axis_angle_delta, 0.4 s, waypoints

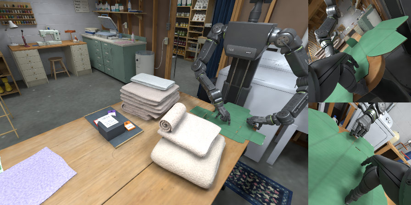R 375 95 10, 0 1 -100, 8 100 1, 63, tips 13 -12 103, 13 90 103, 5 37 62, -8 34 55, -18 33 50. L 275 258 3, 0 -22 -97, -4 97 -22, 20, tips 14 -17 90, 14 -63 91, 5 -37 62, -8 -34 55, -18 -33 50. Base. Camera 1342 330 654, -63 -59 -51, -70 71 3

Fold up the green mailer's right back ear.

right position: -0.1 -0.2 -1.0; rotation: -0.79 0.59 0.18 0.5; gripper: 4.8; thumb: 0.1 0.7 0.2; index: 0.2 -0.3 0.1; middle: 0.0 0.0 0.0; ring: 0.0 0.0 0.0; little: 0.0 0.0 0.0
left position: 0.0 -0.8 -0.3; rotation: -0.76 0.60 0.23 0.4; gripper: 2.9; thumb: 0.1 0.9 0.1; index: 0.0 0.0 0.0; middle: 0.0 0.0 0.0; ring: 0.0 0.0 0.0; little: 0.0 0.0 0.0
base: 0.0 0.0 0.0
